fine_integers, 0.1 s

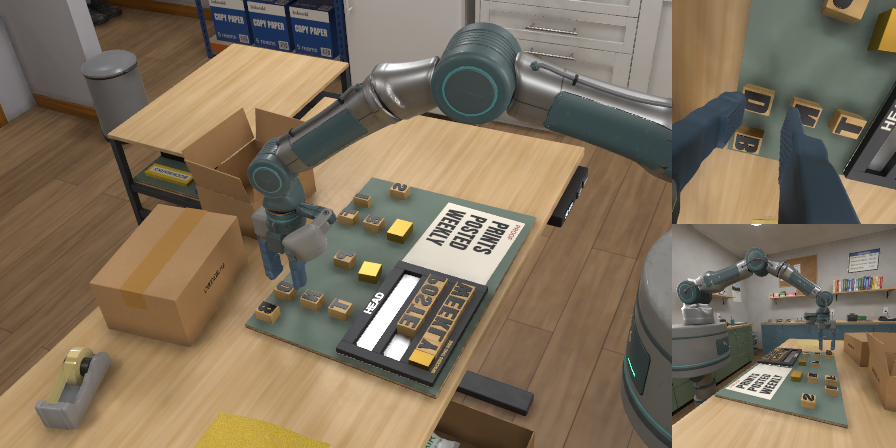R 740 -91 65, 0 0 -100, -95 31 0, 40. Base. Camera 362 856 982, 23 -75 -62, -97 -21 -10
73985,-9062,6480,18458,-25403,-16,3974,0,0,0

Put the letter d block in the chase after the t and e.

75394,-9331,5994,18507,-25453,111,3973,9,-11,-1
